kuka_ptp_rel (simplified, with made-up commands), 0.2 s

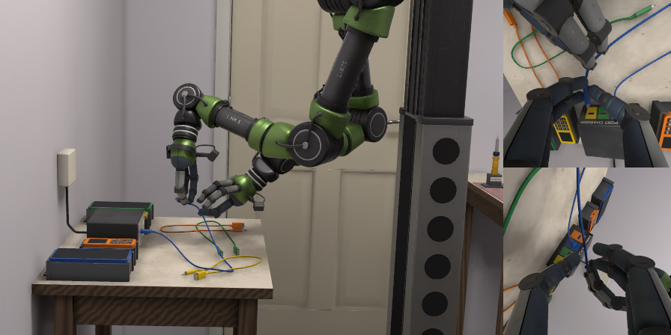R joints -41 -23 108 -30 -53 -1, 437 14 917, 79 55 -27, -11 56 82, 16, tips 0 -17 146, 12 16 147, -12 16 146. L joints -31 13 94 -31 -113 -85, 485 12 937, -4 -17 -98, 26 95 -17, 1, tips 0 9 144, 12 -7 145, -12 -10 146. Torso joints 717. Base. Camera 393 1881 1347, -4 -98 -17, -100 3 3

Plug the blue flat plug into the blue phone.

R: PTP_REL {A1 0.15, A2 0.92, A3 -1.03, A4 -0.09, A5 0.26, A6 0.07}
R: GRIP(16.4)
R: SET_index({index_x 0.0, index_y -1.0, index_z 0.3})
L: GRIP(0.0)
